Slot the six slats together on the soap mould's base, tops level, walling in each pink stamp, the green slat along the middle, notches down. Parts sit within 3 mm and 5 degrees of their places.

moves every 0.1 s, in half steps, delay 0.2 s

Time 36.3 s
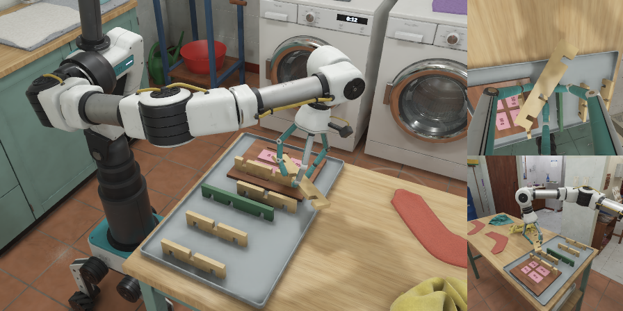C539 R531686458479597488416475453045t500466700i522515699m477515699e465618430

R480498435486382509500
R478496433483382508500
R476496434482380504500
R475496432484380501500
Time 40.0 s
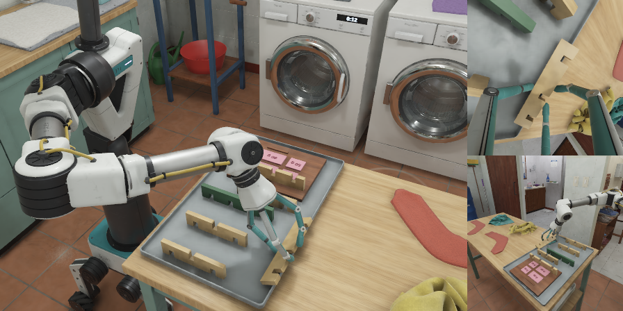C539 R524707420543587477576451457046t500466700i522516699m477516699e418624393

Rt500495500i504501500m496501500
R500498502503500503500t500490500i513505500m488505500
Rt500489500i513505500m488505500
Rt500489500i507503500m494503500
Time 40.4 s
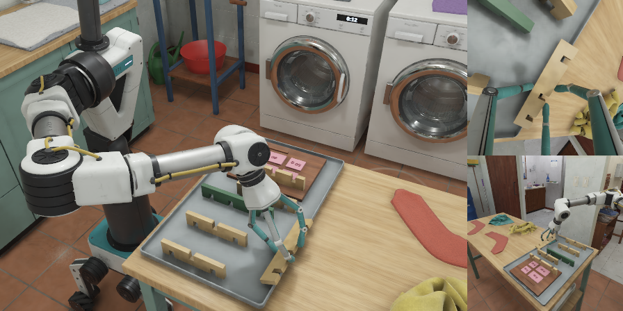C539 R525707420539590478578456456050t500464699i524516699m475516699e420624394

hold
Rt500491501
Rt500491501
hold
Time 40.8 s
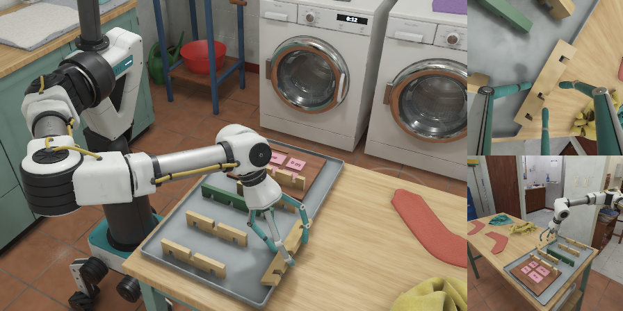C539 R525706420538590479579457456069t500459699i535520699m465521699e420624394

Rt500491501
hold
Rt500490501
R501504504504500509500
R511510506514500526500
R517514505520500537500t500490501
R515514505520500537500
R511514506519500533500
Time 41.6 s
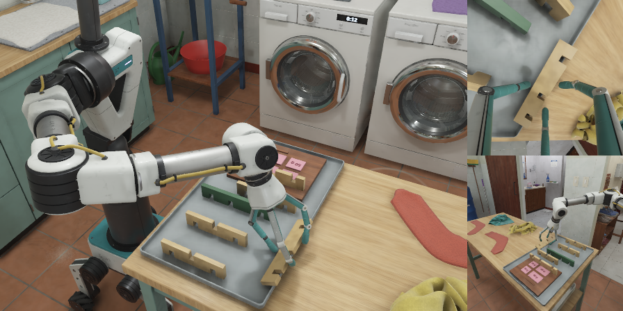C539 R525707420531594482582465454069t500457699i535520699m465521699e423624395

R507512505518500529500
R505512503516500527500
R504510501513500524500t500494501
R500506502510500518500t500496501
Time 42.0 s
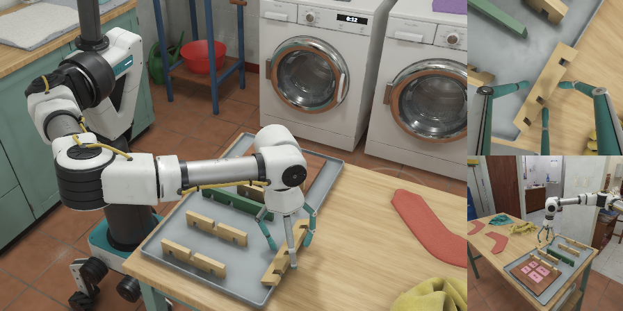C539 R526709421511599494587487452072t500454700i535520699m465521699e432626399

R498502502507500513500t500497501
R497500503t500499501
R495498505t500501500
R493498506t500502500
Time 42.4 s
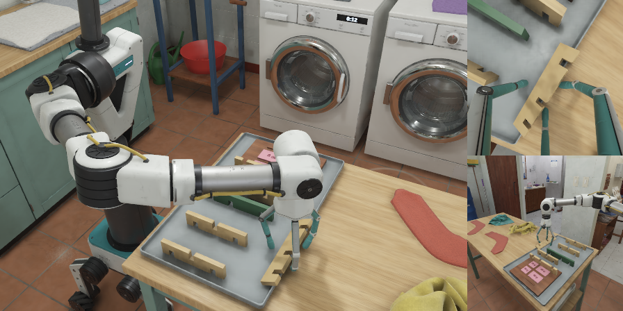C539 R526710421500600500588500452074t500451701i535520699m465521699e438628402

R491498506t500503499
R491494506t500503499
R493490506
R493486506t500503500
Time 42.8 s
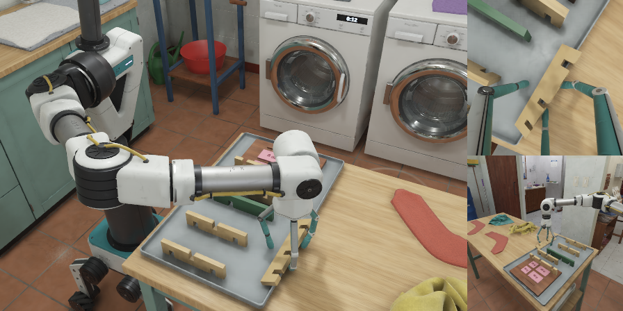C539 R525711422500600500587500452071t500454700i535520699m465521699e438628402

R493484506t500504500
R493484508
R491484508
R490486508t500501500
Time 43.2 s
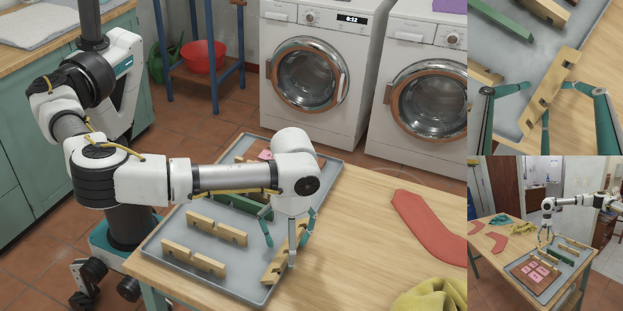C539 R524709422500600500587500451069t500459700i535521699m465521699e437628402

R490488508
R489490506
R489492506
R491494506
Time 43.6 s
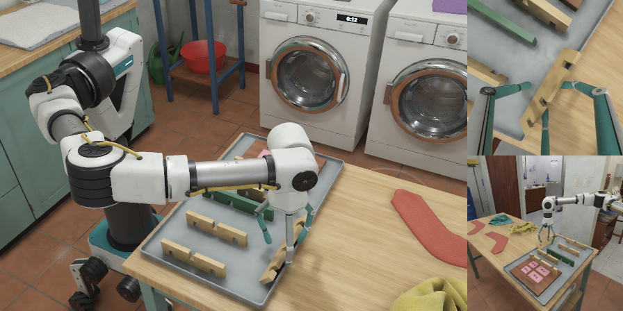C539 R522707423500600500588500452068t500460700i535521699m465521699e436627401

R491496508
R493496508
R495496505
R495494505
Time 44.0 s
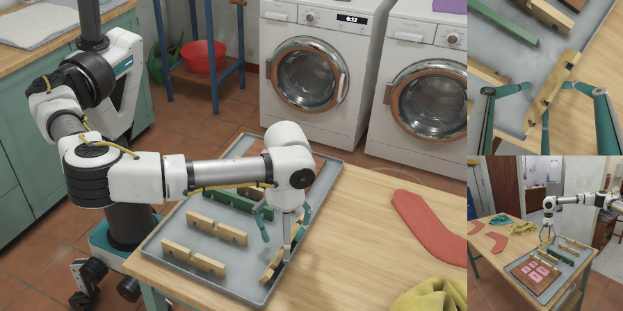C539 R521706424500600500587500452068t500460700i535521699m465521699e435626401

hold
hold
R497496505
hold
